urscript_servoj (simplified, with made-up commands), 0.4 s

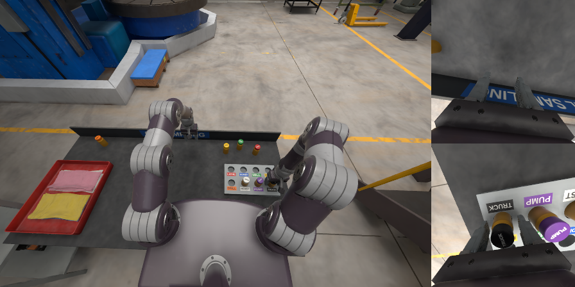R joints 25 31 52 95 -9 1 -18, 319 -312 57, 0 0 -100, -3 100 0, 62. L joints -1 59 12 68 0 41 2, 562 183 129, 0 0 -100, -3 100 0, 54. Torso joints 810. Base. Camera 15 3 875, 57 3 -82, 5 -100 0
right: servoj([0.4430, 0.5489, 0.9152, 1.6555, -0.1651, 0.0207, -0.3086])
right: rq_move(87)
left: servoj([-0.0097, 1.0236, 0.2146, 1.1906, 0.0018, 0.7138, 0.0344])
left: rq_move(108)
set_torso([0.810])
set_base([0.000, 0.000, 0.0000])

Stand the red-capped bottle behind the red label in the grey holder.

right: servoj([0.4473, 0.5124, 0.8345, 1.7611, -0.1133, 0.0330, -0.3559])
